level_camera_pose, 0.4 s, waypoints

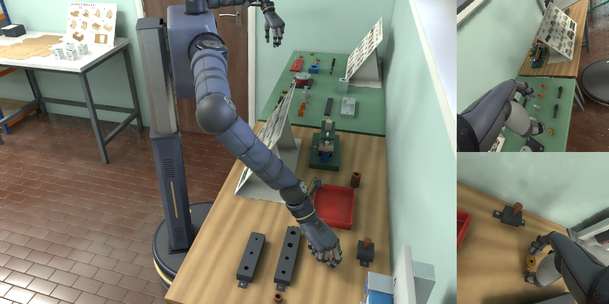R 237 856 712, 0 100 0, 72 0 -70, 41, tips 15 19 124, 24 75 125, 6 75 125, -10 40 66, -22 39 60. L 188 579 1769, 0 100 0, -45 0 89, 57, tips 15 -11 124, 24 -82 125, 6 -83 126, -10 -40 66, -21 -40 59. Base. Camera 1672, -2 56 83, 100 4 0
R559714428500600500572500430041t500500500i500500500m500500500r500500500l500500500 L547645692500600500455500589057t500500500i500500500m500500500r500500500l500500500 B500500500

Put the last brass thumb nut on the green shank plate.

R559714428500600500572500430029t500507500i500494500m500494500 L547645692500600500455500589056
